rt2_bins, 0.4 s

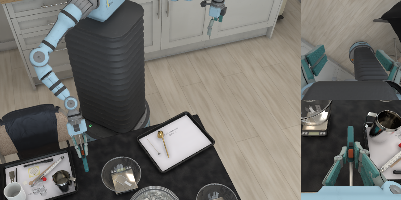R 277 -645 78, 49 -50 -71, -72 -70 -1, 17. L 552 212 287, 0 0 -100, 0 -100 0, 120. Camera 964 -1294 1490, -30 58 -76, 89 46 0

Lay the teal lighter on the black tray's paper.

0 164 141 174 128 128 121 232 128 128 128 128 128 128 0
